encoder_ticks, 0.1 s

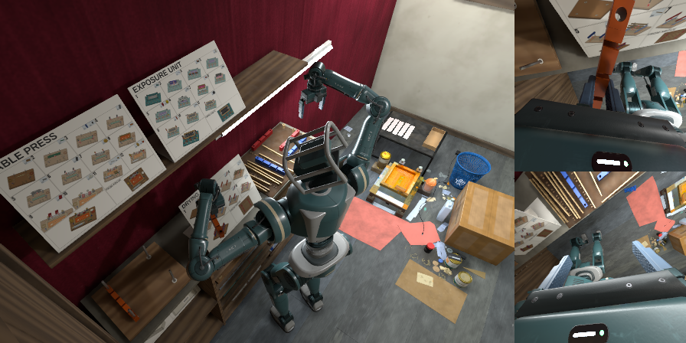R joints 163 35 -130 85 -38 108 -143, 372 -238 498, 0 0 -100, 0 -100 0, 110. L joints 91 99 -61 135 -71 109 35, 254 378 269, 5 2 -100, -8 -100 -2, 19. Torso joints 428. Base. Camera -525 632 1430, 57 -36 -74, -54 -84 -1
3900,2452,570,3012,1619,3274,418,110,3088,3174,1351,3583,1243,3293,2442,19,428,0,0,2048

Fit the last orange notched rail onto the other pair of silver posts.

3900,2451,570,3010,1619,3276,418,110,3048,3304,1361,3520,1218,3283,2301,0,427,0,0,2048
